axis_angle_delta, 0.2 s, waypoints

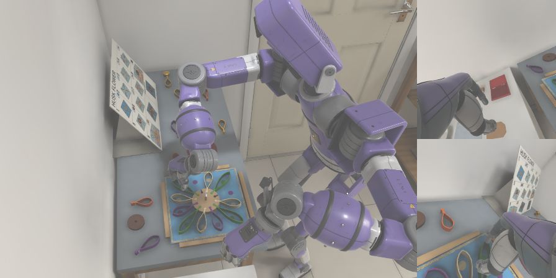R 516 -97 62, 8 2 -100, 27 -96 0, 23, tips 15 20 124, 15 74 125, 7 44 73, -10 41 65. L 498 283 221, 0 0 -100, -100 -1 0, 20, tips 15 -22 124, 15 -71 125, 7 -43 74, -10 -40 66. Base. Camera 742 635 1106, -29 -61 -74, -90 43 -1

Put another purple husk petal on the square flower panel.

right position: -2.1 -5.9 0.2; rotation: 0.06 -0.16 0.99 12.7; gripper: 2.4; thumb: 0.0 0.0 0.0; index: 0.0 -0.1 0.0; middle: 0.0 0.0 0.0; ring: 0.0 0.0 0.0
left position: 0.0 0.0 0.0; rotation: 0.91 0.16 0.38 0.1; gripper: 2.0; thumb: 0.0 0.0 0.0; index: 0.0 0.0 0.0; middle: 0.0 0.0 0.0; ring: 0.0 0.0 0.0
